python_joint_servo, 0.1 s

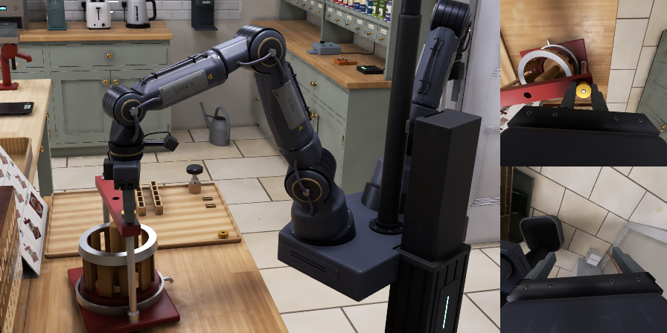R joints 51 -5 -13 90 -10 76 -63, 182 -566 1166, 0 0 -100, 0 -100 0, 110. L joints 33 9 -48 80 3 75 155, 158 637 1137, 0 -1 -100, -81 58 0, 27. Torso joints 589. Base. Camera -883 1290 1704, 68 -64 -36, -68 -73 3
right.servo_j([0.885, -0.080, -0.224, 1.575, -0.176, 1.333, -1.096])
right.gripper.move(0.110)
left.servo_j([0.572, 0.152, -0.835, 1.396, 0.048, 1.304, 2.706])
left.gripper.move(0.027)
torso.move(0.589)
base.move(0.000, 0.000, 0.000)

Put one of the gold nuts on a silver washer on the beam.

left.servo_j([0.600, 0.145, -0.799, 1.397, 0.041, 1.296, 2.398])
left.gripper.move(0.000)
